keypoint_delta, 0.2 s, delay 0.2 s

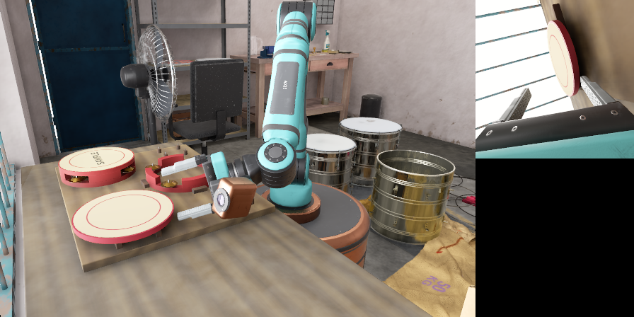R -132 328 660, -96 24 -14, 24 97 3, 98. Camera 424, 0 35 94, 100 0 0

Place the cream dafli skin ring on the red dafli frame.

R476510497500500499500500499
